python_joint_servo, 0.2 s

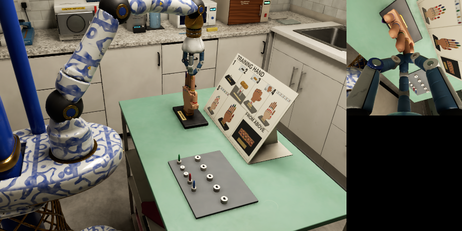R joints -19 31 1 72 0 77 81, 557 180 232, 0 0 -100, 49 -87 0, 0, tips 0 -7 145, 7 3 147, -5 2 145. Torso joints 540. Base. Camera 133 -892 715, 26 82 -52, 95 -30 1
arm.servo_j([-0.339, 0.540, 0.013, 1.256, -0.007, 1.345, 1.410])
arm.gripper.move(0.000)
arm.move_thumb(0.000, -0.007, 0.145)
arm.move_index(0.007, 0.003, 0.147)
arm.move_middle(-0.005, 0.002, 0.145)
torso.move(0.540)
base.move(0.000, 0.000, 0.000)

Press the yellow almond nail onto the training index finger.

arm.servo_j([-0.339, 0.538, 0.013, 1.255, -0.007, 1.348, 1.410])
arm.move_thumb(0.000, 0.002, 0.141)
arm.move_index(-0.008, -0.005, 0.137)
arm.move_middle(0.007, -0.004, 0.138)
